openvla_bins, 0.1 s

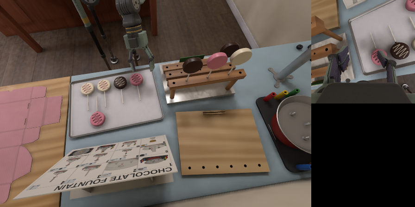R -60 -165 692, 17 82 54, -96 2 28, 79. Base. Camera 694, -4 -40 -92

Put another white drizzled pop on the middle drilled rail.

111 132 132 143 144 145 167 128 128 128
